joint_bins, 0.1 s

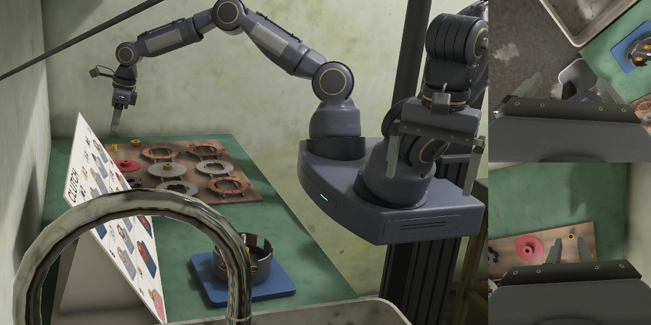R joints 26 53 -1 52 -14 55 -19, 621 -488 91, 22 -1 -98, -8 -100 -1, 30. L joints 9 -28 -24 119 -28 77 18, 178 420 281, 0 0 -100, 71 -70 0, 110. Torso joints 533. Base. Camera 708 1115 611, -28 -89 -37, -96 28 6

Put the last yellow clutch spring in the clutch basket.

129 130 128 127 128 127 128 70 128 128 128 128 128 128 128 255 128 128 128 128
